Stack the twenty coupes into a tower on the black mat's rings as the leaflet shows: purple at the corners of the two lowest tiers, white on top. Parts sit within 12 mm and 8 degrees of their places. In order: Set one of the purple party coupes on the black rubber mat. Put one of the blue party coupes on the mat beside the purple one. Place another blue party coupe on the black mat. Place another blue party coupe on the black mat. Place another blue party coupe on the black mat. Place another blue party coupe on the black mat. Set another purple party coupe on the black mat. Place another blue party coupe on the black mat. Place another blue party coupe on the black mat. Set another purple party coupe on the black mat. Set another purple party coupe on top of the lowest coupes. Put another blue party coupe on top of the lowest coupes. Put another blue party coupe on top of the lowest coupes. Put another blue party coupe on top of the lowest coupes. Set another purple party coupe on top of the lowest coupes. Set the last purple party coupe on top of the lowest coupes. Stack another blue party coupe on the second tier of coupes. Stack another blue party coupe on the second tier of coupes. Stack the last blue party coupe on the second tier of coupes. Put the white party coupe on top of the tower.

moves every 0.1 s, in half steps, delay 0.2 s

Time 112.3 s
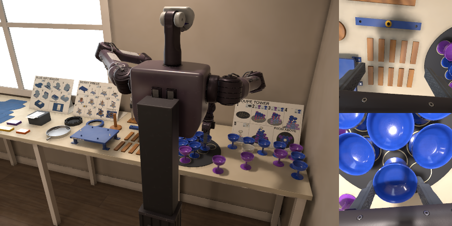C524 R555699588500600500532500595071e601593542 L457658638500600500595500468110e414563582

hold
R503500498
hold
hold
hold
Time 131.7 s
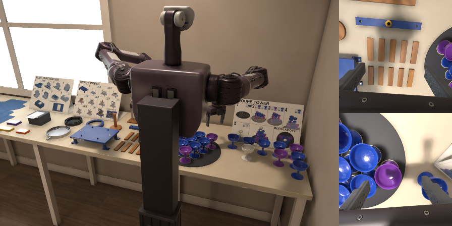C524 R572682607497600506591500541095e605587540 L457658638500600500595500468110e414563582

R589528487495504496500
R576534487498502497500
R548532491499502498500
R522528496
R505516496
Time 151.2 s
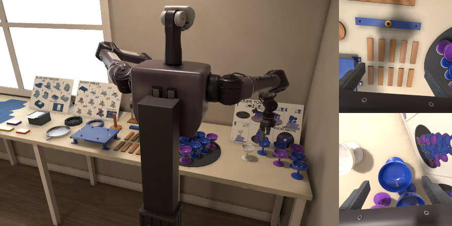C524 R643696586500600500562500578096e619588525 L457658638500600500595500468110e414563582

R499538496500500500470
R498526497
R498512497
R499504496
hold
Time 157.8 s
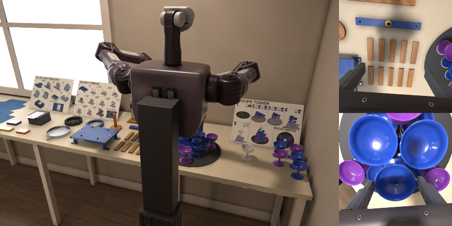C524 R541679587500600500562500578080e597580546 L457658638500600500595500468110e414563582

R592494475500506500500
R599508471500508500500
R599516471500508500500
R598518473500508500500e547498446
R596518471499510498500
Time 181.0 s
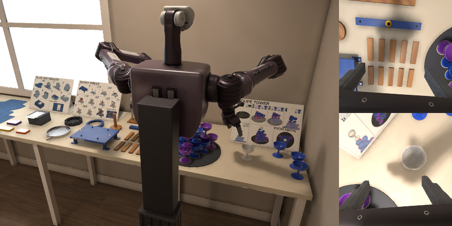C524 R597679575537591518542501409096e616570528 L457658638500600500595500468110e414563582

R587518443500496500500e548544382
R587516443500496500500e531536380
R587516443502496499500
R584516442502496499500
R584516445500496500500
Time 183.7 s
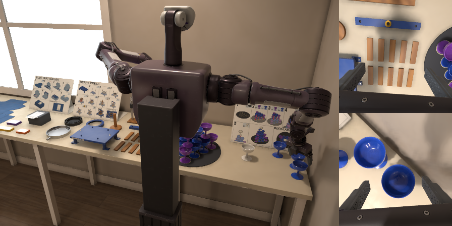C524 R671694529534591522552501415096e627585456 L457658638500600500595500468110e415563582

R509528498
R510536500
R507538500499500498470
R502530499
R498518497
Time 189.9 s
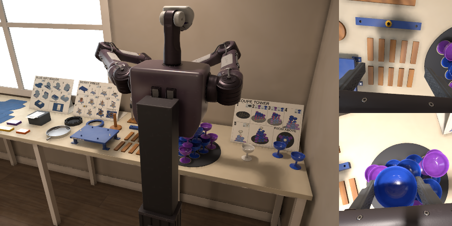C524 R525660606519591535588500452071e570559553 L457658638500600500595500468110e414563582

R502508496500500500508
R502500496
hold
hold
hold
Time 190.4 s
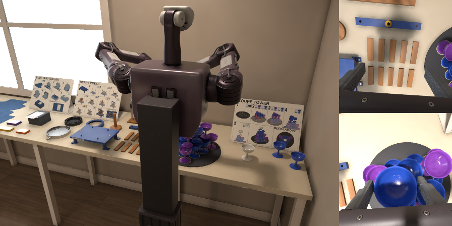C524 R526663606520591536588500452079e569562554 L457658638500600500595500468110e414563582

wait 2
R502482496
R502460496
R511440494
R524432492498500501517
R557450486e552466473
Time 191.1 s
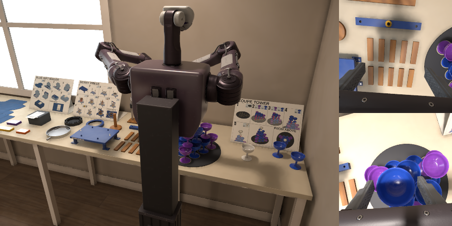C524 R526657606520591536588500452079e570559553 L457658639500600500595500468110e414563582

R590480479498500501500e574476465
R604508478497500502500
R604526478495500504500
R600534479
R597536478496500501500
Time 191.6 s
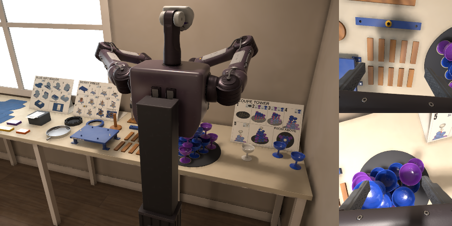C524 R549652601518593533588500452096e592553542 L457658638500600500595500468110e414563582

R597536475494500502500e562516460
R599534477e567528453
R600532479497500502500e571546448
R601536477495500504500e567558446
R601536477497500502500e557548443
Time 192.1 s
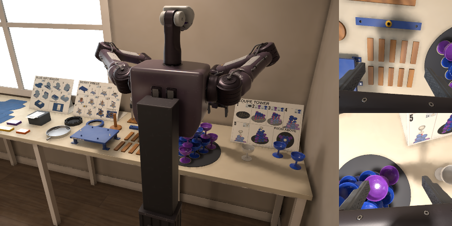C524 R576662596516594530588500453096e612560529 L456658638500600500595500468110e414563582

R600536476496500501500e549546442
R599534477496500501500
R597534478497500502500e531538451
R597534478497500502500e524534456
R599536477497502502500e518528464
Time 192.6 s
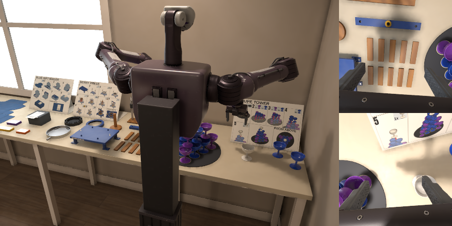C524 R605672590514596526588500453096e625573513 L457658638500600500595500468110e414563582

R600534479496502501500
R598534480496500501500e508526481
R595534480497500502500e506526485
R597534478497500502500e504524495
R597534478497500502500e498520507
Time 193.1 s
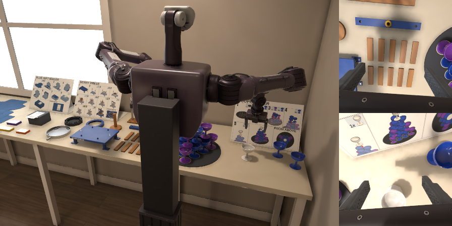C524 R630682586512597522588500452096e629578505 L457658638500600500595500468110e414563582

R596534477497500502500e495518516
R591532480497500500500
R582528482
R563520487500500500500
R540512489
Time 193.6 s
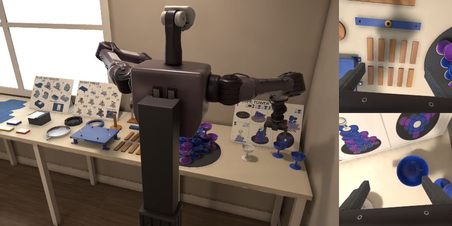C524 R657692580510598518588500452096e629584505 L457658638500600500595500468110e414563582

R518504494
hold
hold
hold
hold
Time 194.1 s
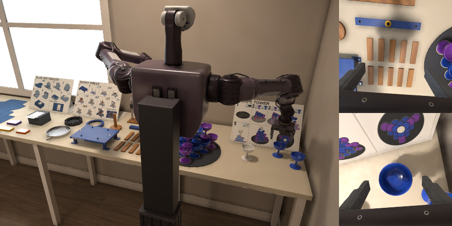C524 R665695579509598518588500452096e628587508 L457658638500600500595500468110e414563582

hold
R496498498
R494496499
R496496498
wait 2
R499514498
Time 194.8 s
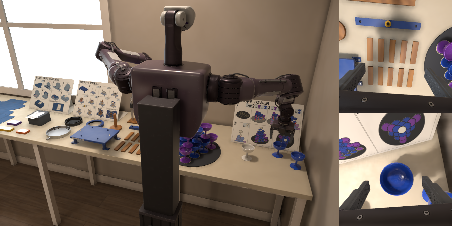C524 R664694579510598519588500452096e628587508 L457658638500600500595500468110e414563582

R500530500
R500538500
R500540500499500498470
R499532498
R499518498
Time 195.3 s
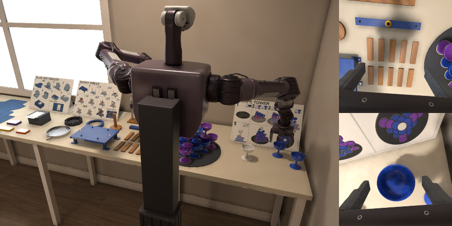C524 R665703579510598518588500452096e625592512 L457658638500600500595500468110e414563582

R498506497
hold
hold
hold
R499498498
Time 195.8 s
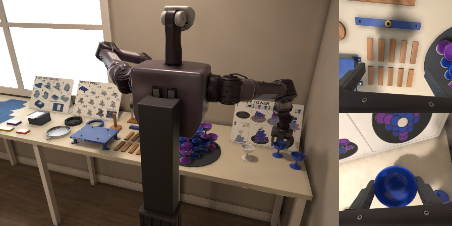C524 R665706579510598518588500452072e625594513 L457658638500600500595500468110e414563582

R499498498500500500492
hold
hold
R498480497
R496460498
R492440499
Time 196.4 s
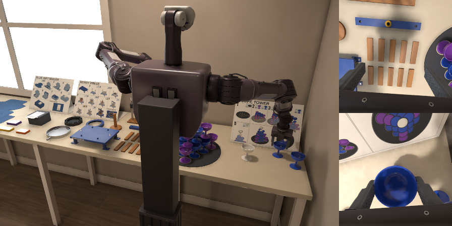C524 R665706579510598518588500452072e625594513 L457658638500600500595500468110e414563582

R482426496
R458422497
R432428500
R413442499
R403456499
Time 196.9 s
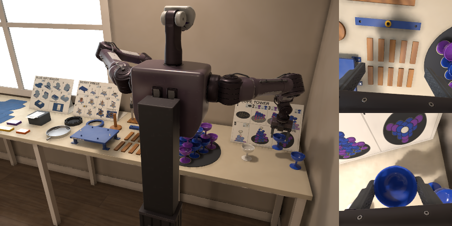C524 R658688580510598518588500452071e629582503 L457658638500600500595500468110e414563582

R400468501
R397474504
R397474501
R396474499501500502500
R396474499
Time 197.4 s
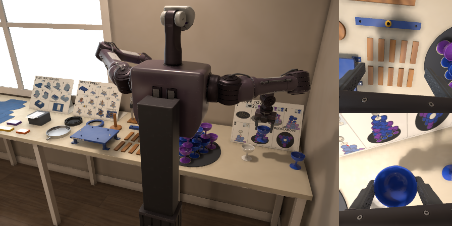C524 R634678580511598518588499452071e630579499 L457658638500600500595500468110e414563582

R399474500
R397474501
R397474501e482482552
R397474501e477476558
R399474500e474482561
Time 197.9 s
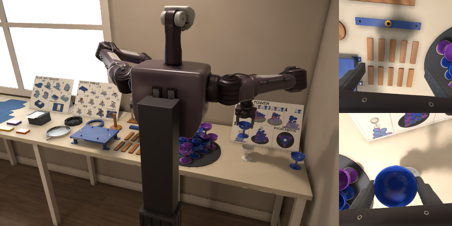C524 R606671581510598519588500452071e629578504 L457658638500600500595500468110e414563582

R399474500e467486566
R399474500e463484567
R399474500e453474569
R397472501e441456571
R399472500e434458568
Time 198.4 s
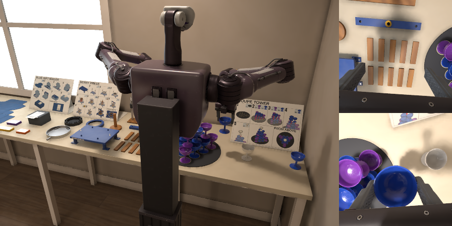C524 R577664581510598519588500452071e621572521 L457658638500600500595500468110e414563582

R400474499e428456563
R400476499e421460558
R400478499e413460552
R403484499e414470546
R416494499e418472535
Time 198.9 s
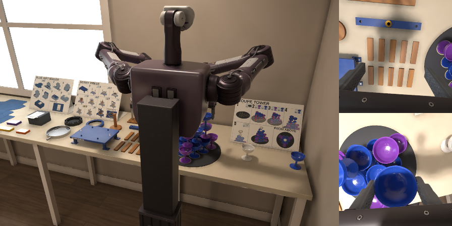C524 R546656582510598518588500452071e597558542 L457658638500600500595500468110e414563582

R446510499e440486524
R476520498
R495514496
R503504498
hold
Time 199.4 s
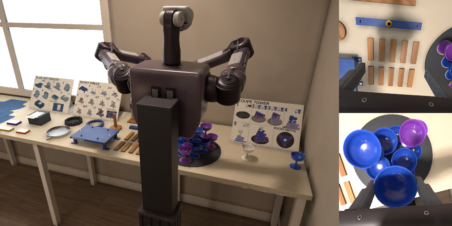C524 R529658582510598518588500452071e584555547 L456658638500600500595500468110e414563582

hold
R499498496
hold
R501506502
R500518513
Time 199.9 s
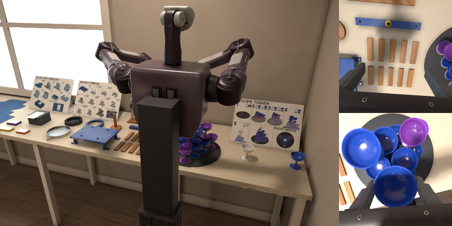C524 R529658582510598518588500452071e584555548 L457658638500600500595500468110e414563582

R499524516
R499520508
R500514500500500500510
R502506496500500500508
hold
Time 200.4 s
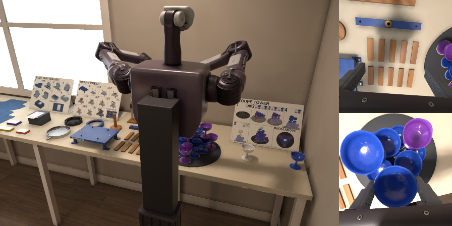C524 R529663586510598518588500452071e582558549 L457658639500600500595500468110e414563582

hold
R502498499
R502498499
hold
hold
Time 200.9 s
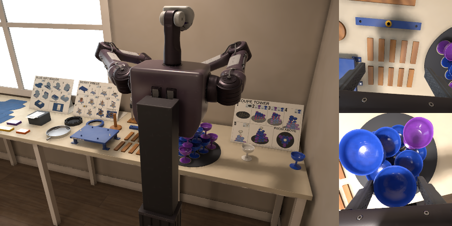C524 R529664585510598518588500452079e582559550 L457658638500600500595500468110e414563582

hold
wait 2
R504500495
hold
hold
R503498498
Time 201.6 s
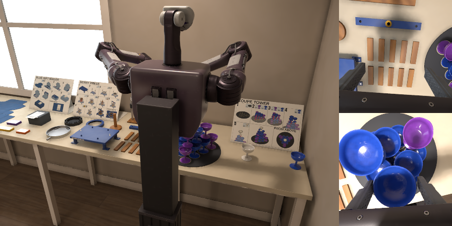C524 R529664585510598518588500452079e582559550 L457658638500600500595500468110e414563582

hold
R502496496
R500484497
R502466496
R508444494
R518430491500502500516
R551448484502504499500e542468465
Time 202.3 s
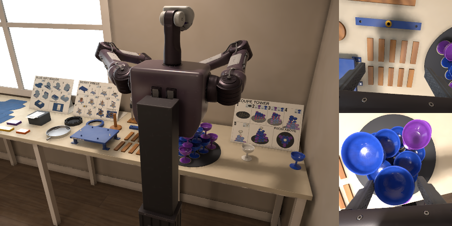C524 R530658585510598518588500452079e584555547 L457658639500600500595500468110e414563582

R584474478502508499500e563480457
R600500476502512499500e571498455
R603520473503514498500e565510457
R602530475505514496500
R597530475505514496500
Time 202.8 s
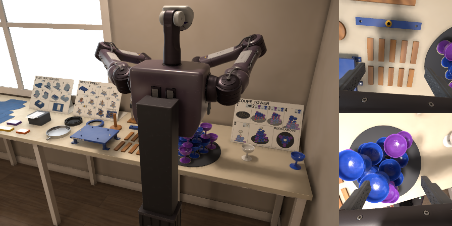C524 R549650581512597519584500446095e601551535 L457658638500600500595500468110e414563582

R596532474503516498500
R598532473503516498500
R598532473503514498500
R599532474505514496500e552542440
R600532476504516495500e551552435
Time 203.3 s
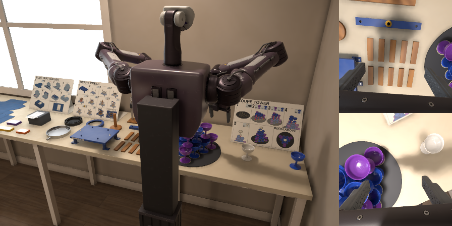C524 R573659575517596520576500435095e615556523 L457658638500600500595500468110e414563582

R600532473502516496500e543554431
R599532474502514496500e536550429
R597530475505514496500e529548427
R596530474505514496500e522548430
R598532473504514495500e514536439
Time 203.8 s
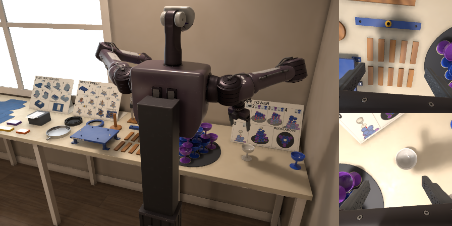C524 R601668569523595520566500425095e628570503 L457658638500600500595500468110e414563582

R599532474504516495500e508526451
R597532475502516496500e504528456
R596532474502514496500
R597530475504514495500
R597530475504516495500
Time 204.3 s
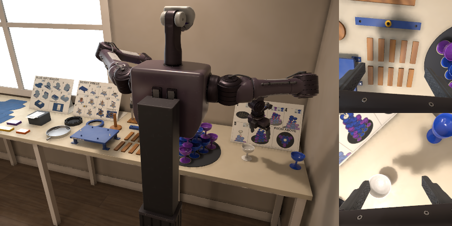C524 R629678562529594519555500416095e632580485 L457658638500600500595500468110e414563582

R596530474502516496500
R596530474502514496500
R594530475504512495500
R590528476502510496500
R581526478503508498500
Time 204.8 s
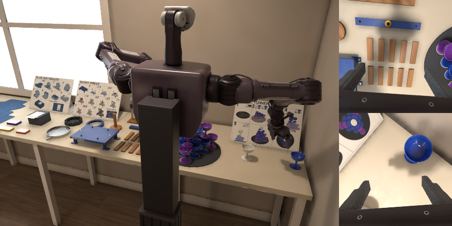C524 R657687555535592516542500409095e632583479 L457658638500600500595500468110e414563582

R562518482
R540512487
R518504494
R503498498499500498500
R497496500
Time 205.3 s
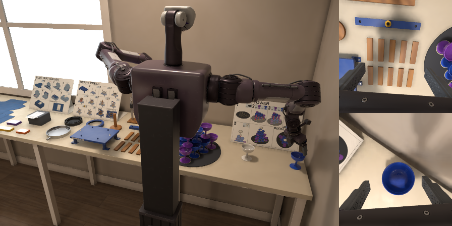C524 R678694550537591515537501407095e632586481 L457658638500600500595500468110e414563582

hold
hold
hold
R496498498
R493498500
hold
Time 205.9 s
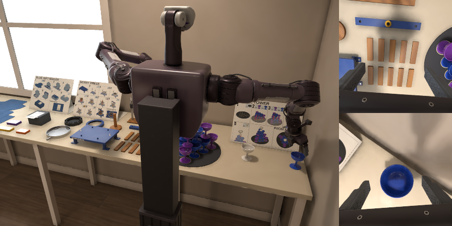C524 R678694550538591515537500407095e632586481 L457658638500600500595500468110e414563582

hold
hold
R504512499
R510528500
R512538499
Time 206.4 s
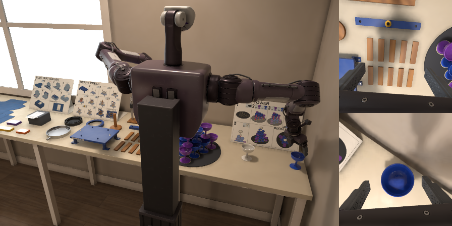C524 R677694550538591515537500407095e632586481 L457658638500600500595500468110e414563582

R509540498500502500470
R503530498
R499518498
R498508497
hold
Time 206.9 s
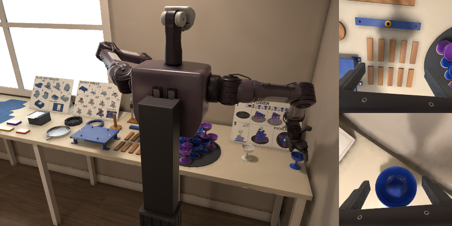C524 R680704551538591514536500407095e632590488 L457658638500600500595500468110e414563582

hold
hold
R497496500500500500491
hold
hold
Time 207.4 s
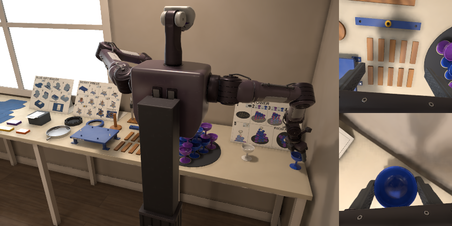C524 R680705550538591514536500407072e631590489 L457658638500600500595500468110e414563582

hold
R498480497
R496462498
R481446505
R461438512
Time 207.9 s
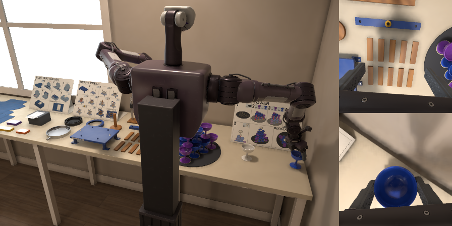C524 R680702550538591514536500407072e632590488 L457658638500600500595500468110e414563582

R436440522
R416450529
R407460534e501490517
R403466535e502490529
R403468535e501492537
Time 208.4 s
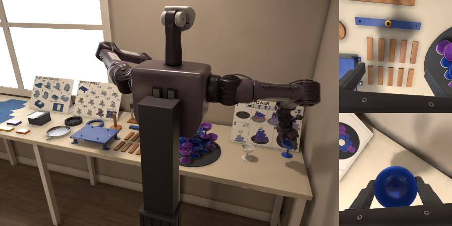C524 R662687557538591515536500407072e632584482 L457658638500600500595500468110e414563582

R404468533e500492546
R404470533e497492555
R404470533e493492563
R403470532e490492569
R404470533e485492575
